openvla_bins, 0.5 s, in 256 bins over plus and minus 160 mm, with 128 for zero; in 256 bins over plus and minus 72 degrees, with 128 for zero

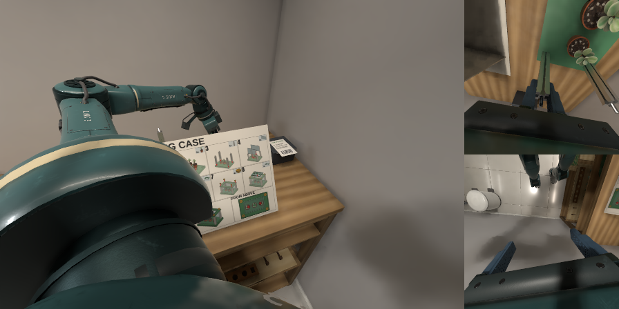R 315 126 94, 0 78 62, -61 -49 62, 110. L -56 -61 727, 32 67 67, -33 -59 74, 20. Base. Head 53 38. Camera 540, 0 -78 -62

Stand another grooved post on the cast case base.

128 128 128 128 128 128 255 128 133 132 128 128 128 0 128 128 128 128 128
